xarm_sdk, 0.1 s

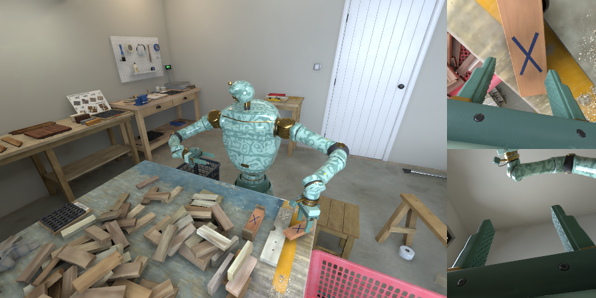R 483 -78 986, 1 100 0, -100 1 0, 72. L 530 440 794, 7 -5 -100, -82 -57 -3, 62. Base. Camera 1277 468 1511, -78 -44 -44, -47 88 -4
right.set_servo_cartesian([483.5, -77.9, 985.8, -142.0, 89.9, -52.3])
right.set_gripper_position(556)
left.set_servo_cartesian([530.1, 439.6, 794.3, -178.3, -4.6, -55.7])
left.set_gripper_position(482)
base.move(0.0, 0.0, 0.0)

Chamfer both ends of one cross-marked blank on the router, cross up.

right.set_servo_cartesian([483.4, -77.9, 985.8, -120.5, 89.8, -30.8])
left.set_servo_cartesian([529.7, 430.1, 792.5, -179.7, -7.5, -39.8])
base.move(0.2, 0.0, 0.0)
